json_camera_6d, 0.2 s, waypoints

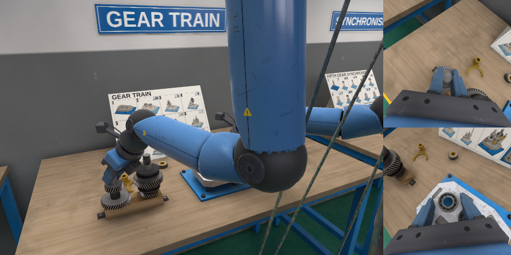R 70 112 855, -60 65 46, 31 -34 89, 62. L -225 139 703, -51 65 57, 51 -31 81, 22. Base. Camera 493, -1 -94 -35
{"right": {"position": [0.070, 0.112, 0.855], "rotation": [-0.733, -0.680, -0.003, 0.314, -0.342, 0.886], "gripper": 0.062}, "left": {"position": [-0.225, 0.139, 0.703], "rotation": [-0.696, -0.697, 0.171, 0.506, -0.306, 0.807], "gripper": 0.022}, "base": [0.000, 0.000, 0.000]}

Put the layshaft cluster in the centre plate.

{"right": {"position": [0.140, 0.100, 0.829], "rotation": [-0.735, -0.678, 0.003, 0.319, -0.342, 0.884], "gripper": 0.085}, "left": {"position": [-0.226, 0.132, 0.700], "rotation": [-0.698, -0.696, 0.169, 0.505, -0.311, 0.805], "gripper": 0.000}, "base": [0.000, 0.000, 0.000]}
